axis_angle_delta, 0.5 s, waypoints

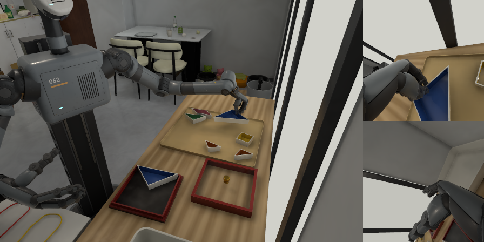R 552 -195 373, 4 98 17, 92 3 -39, 96, tips 17 -13 122, 29 106 123, 6 107 125, -18 107 121. L 391 742 84, -4 -13 -99, -33 -93 14, 0, tips 17 -39 123, 24 -53 124, 6 -51 124, -13 -40 60. Base. Camera 1044 -255 766, -64 56 -54, 67 74 -2

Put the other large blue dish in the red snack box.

right position: 0.0 0.0 0.0; thumb: 0.0 0.0 0.0
left position: 0.8 -4.9 3.3; rotation: -0.08 -0.01 -1.00 6.7; thumb: 0.6 -3.7 -2.1; index: -0.1 1.8 -0.9; middle: 0.0 1.8 -1.2; ring: 0.0 -0.2 -0.4
base: 0.0 0.0 0.0
